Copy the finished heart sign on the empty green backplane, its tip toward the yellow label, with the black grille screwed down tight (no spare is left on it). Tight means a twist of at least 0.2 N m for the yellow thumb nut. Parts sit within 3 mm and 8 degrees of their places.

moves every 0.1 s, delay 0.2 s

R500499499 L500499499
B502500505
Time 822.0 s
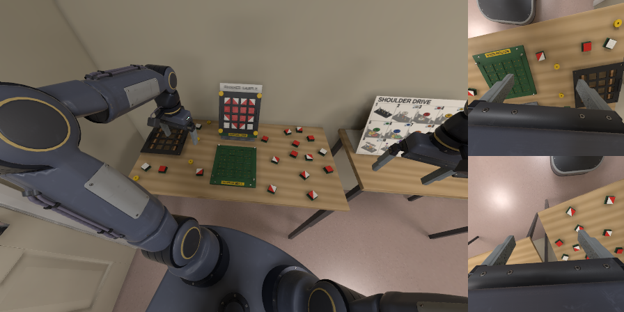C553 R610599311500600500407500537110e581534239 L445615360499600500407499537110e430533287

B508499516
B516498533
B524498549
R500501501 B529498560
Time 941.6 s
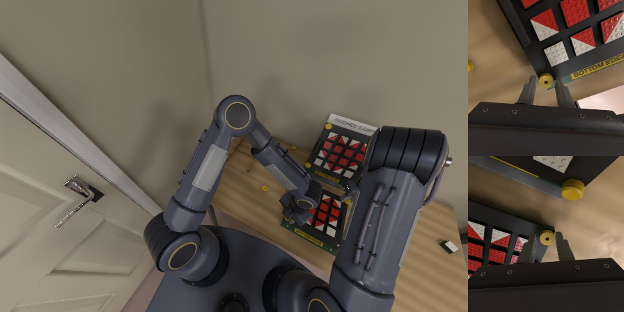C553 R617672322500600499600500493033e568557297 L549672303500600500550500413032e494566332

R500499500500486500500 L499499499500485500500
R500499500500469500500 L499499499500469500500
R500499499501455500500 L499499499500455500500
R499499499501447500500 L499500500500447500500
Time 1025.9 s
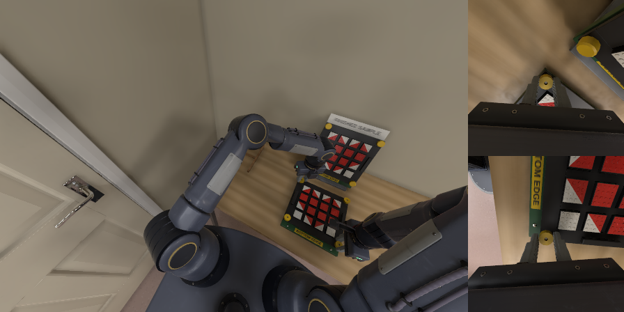C553 R592672278500600500537500593025e574538267 L575672347500600500600500507023e504581334

R498499499499525500500
R498499499499518500500
R498499499500510500500
hold
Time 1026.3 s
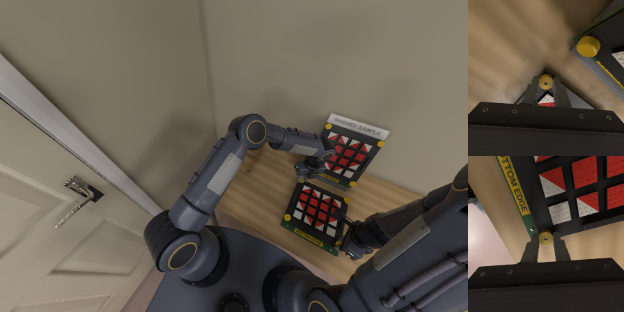C553 R592672278500600500569500572024e572538269 L574672347500600500600500507023e504581334

hold
R499499498500501500515 L498499498500500500515
R499499498500501500508 L498499498500500500509
hold
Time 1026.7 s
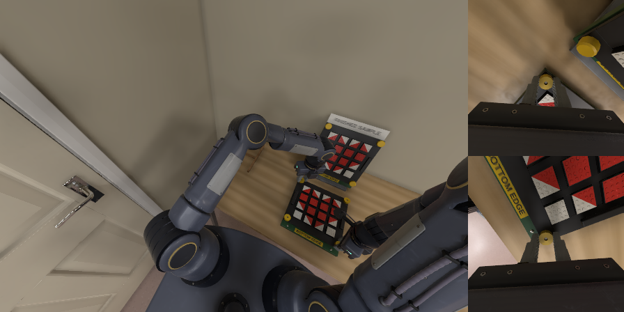C553 R592672279500600500575500566024e571538270 L574672347500600500600500507023e504581334

hold
hold
L499499500
hold
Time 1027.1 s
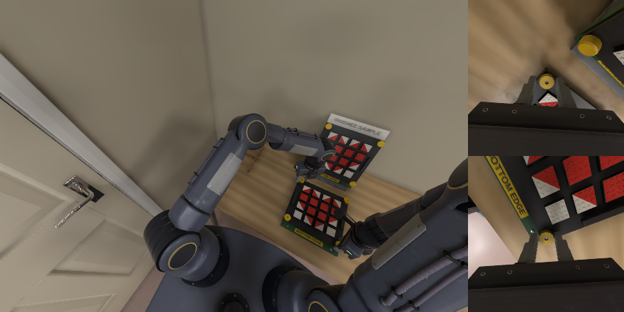C553 R592672278500600500575500566032e572538270 L574672347500600500600500507032e504580334

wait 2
R499498500 L499498499
R499495500 L499495499
R499488499 L499487499
R499482499500499500538 L498481499500499500538
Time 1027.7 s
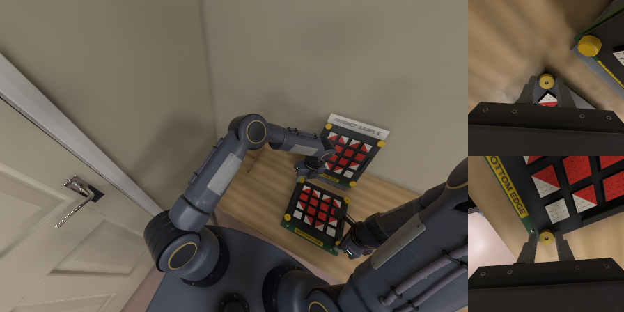C553 R592672278500600500575500566032e571538270 L574672347500600500600500507032e504580334

R503482497500494500500 L492481498500495500500
R508486494499488500500 L484485496500489500500e486486502
R516486490499480500500 L473484495500480500500
R521483487500474500500 L465481492500473500500
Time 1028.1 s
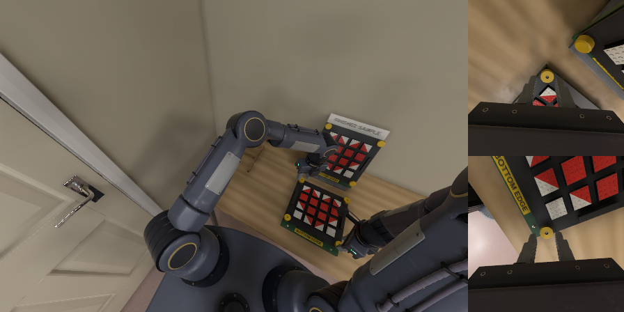C553 R593666278500600500573500568032e566535265 L573666346500600500600500509032e502577334

R523482484500471500500 L461481491500470500500
R524482484500469499500 L460482490500469501500
R524484485500469499500 L461484491499469501500
R524485486500470500500 L461485491499469501500
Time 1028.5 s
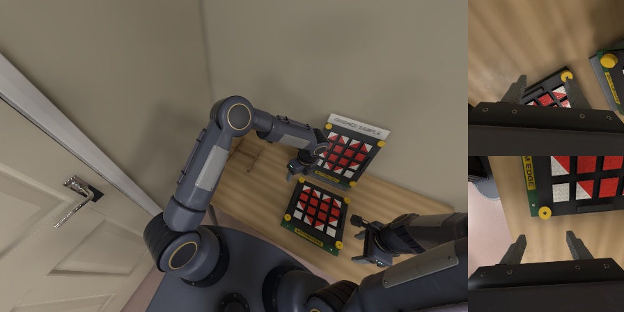C553 R601660273499600500546500589070e569532254 L561659344501600501590499543070e491565333

R524486485499470500500 L460486491500469500500
R524487485499470500500 L460488491500470500500
R522489486500472500500 L463490491500472501500
R518491488500476500500 L469492493499476501500
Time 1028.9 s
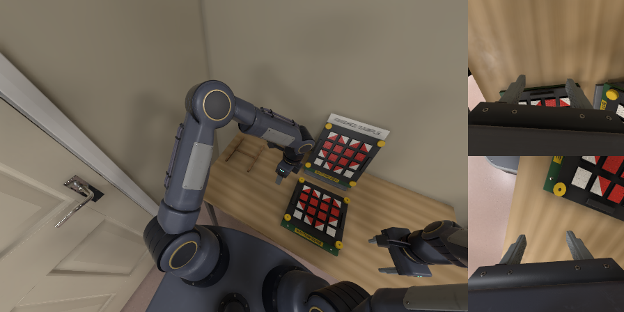C553 R611654267500600500504500600070e574531241 L545653340500600500563500577070e479553328

R513494492500483499500 L479495494499483500500
R507496495500490499500 L486497497500490500500
R503498498500495500500
L497499499500499500500
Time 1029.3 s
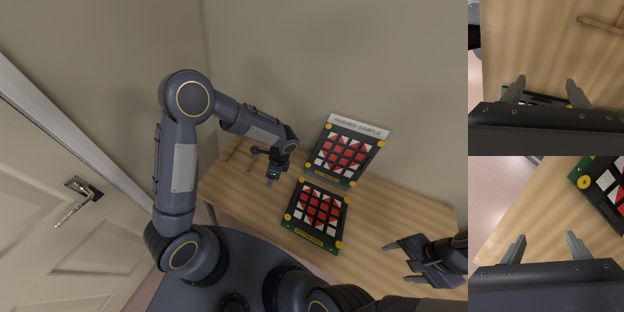C553 R620650263500600500470500595070e576532235 L533650338500600500533500594070e471545322

R499499499
hold
hold
hold
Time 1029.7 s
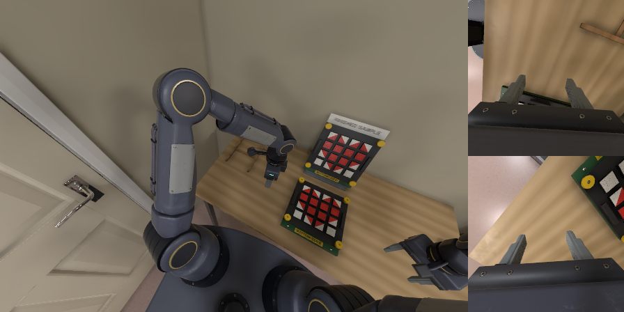C553 R621650262500600500466500594070e576532235 L531650337500600500530500596070e470544321

hold
hold
hold
hold
